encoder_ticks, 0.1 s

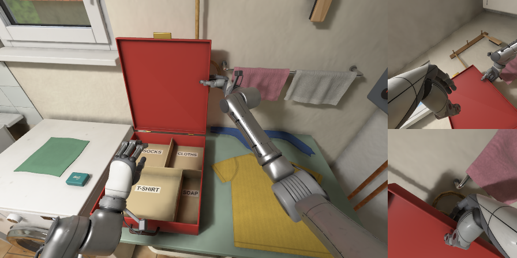R joints 52 9 -21 71 32 -31 95, 880 34 364, 31 95 -5, 93 -32 -16, 36, tips 14 25 134, 25 76 135, 6 77 135, -11 77 131. L joints -18 21 -5 144 151 17 -134, 500 207 286, 95 -8 -29, -29 2 -96, 34, tips 14 -26 134, 24 -76 136, 7 -76 135, -11 -77 131. Torso joints 849. Base. Head 6 40. Camera 140 10 708, 76 8 -65, 10 -99 0
2640,2154,1807,2855,2409,1698,3124,36,14,25,134,25,76,135,6,77,135,-11,77,131,1843,2290,1990,3685,3768,2241,521,34,14,-26,134,24,-76,136,7,-76,135,-11,-77,131,849,0,0,2048,2113,2504

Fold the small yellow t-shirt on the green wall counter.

2639,2156,1805,2859,2415,1699,3121,37,14,23,134,24,79,135,6,79,135,-11,80,131,1843,2290,1990,3685,3768,2241,521,34,14,-26,134,24,-76,136,7,-76,135,-11,-77,131,849,0,0,2048,2112,2505
